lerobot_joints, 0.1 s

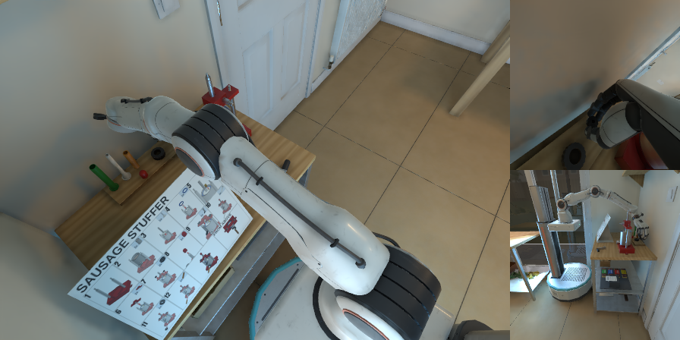R joints 0 67 53 -60 55 78, 874 -104 828, 7 1 -100, 46 -89 2, 22, tips 22 45 176, 34 88 179, 9 88 177, -14 59 82, -31 59 74. Torso joints 571. Base. Camera 162 152 1614, 36 -37 -86, -77 -63 -5
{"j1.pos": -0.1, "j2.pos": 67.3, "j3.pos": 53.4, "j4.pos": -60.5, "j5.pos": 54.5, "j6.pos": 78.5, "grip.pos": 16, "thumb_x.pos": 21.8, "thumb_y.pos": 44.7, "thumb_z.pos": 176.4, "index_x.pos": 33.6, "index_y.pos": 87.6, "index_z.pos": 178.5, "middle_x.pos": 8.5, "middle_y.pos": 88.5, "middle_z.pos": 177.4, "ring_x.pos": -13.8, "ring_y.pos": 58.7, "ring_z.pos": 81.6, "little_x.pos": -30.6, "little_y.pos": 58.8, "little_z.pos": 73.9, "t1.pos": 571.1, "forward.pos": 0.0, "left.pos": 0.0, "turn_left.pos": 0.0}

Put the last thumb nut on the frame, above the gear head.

{"j1.pos": 0.0, "j2.pos": 66.9, "j3.pos": 53.8, "j4.pos": -60.5, "j5.pos": 54.4, "j6.pos": 78.5, "grip.pos": 5, "thumb_x.pos": 23.6, "thumb_y.pos": 63.5, "thumb_z.pos": 171.2, "index_x.pos": 32.0, "index_y.pos": 77.4, "index_z.pos": 175.7, "middle_x.pos": 8.0, "middle_y.pos": 80.7, "middle_z.pos": 174.4, "ring_x.pos": -14.8, "ring_y.pos": 60.7, "ring_z.pos": 79.6, "little_x.pos": -30.6, "little_y.pos": 59.8, "little_z.pos": 71.9, "t1.pos": 571.2, "forward.pos": 0.0, "left.pos": -0.1, "turn_left.pos": 0.0}
